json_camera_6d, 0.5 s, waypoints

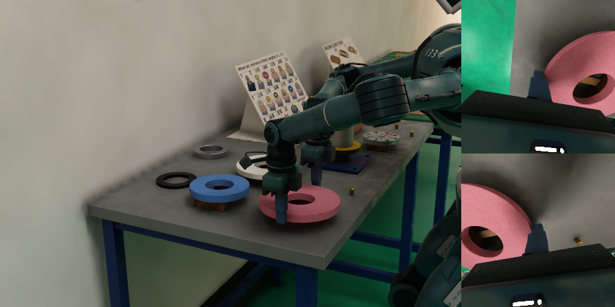R 226 87 1559, 2 95 31, 49 -28 82, 0. L 119 150 1380, 3 95 31, 47 -29 83, 0. Base. Camera 620, -3 -95 -31
{"right": {"position": [0.226, 0.087, 1.559], "rotation": [-0.870, -0.137, 0.474, 0.493, -0.281, 0.824], "gripper": 0.000}, "left": {"position": [0.119, 0.150, 1.380], "rotation": [-0.880, -0.122, 0.460, 0.474, -0.292, 0.830], "gripper": 0.000}, "base": [0.000, 0.000, 0.000]}

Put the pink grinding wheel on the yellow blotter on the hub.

{"right": {"position": [0.224, 0.056, 1.550], "rotation": [-0.872, -0.137, 0.470, 0.490, -0.253, 0.835], "gripper": 0.000}, "left": {"position": [0.133, 0.110, 1.396], "rotation": [-0.876, -0.124, 0.466, 0.480, -0.314, 0.819], "gripper": 0.000}, "base": [0.000, 0.000, 0.000]}
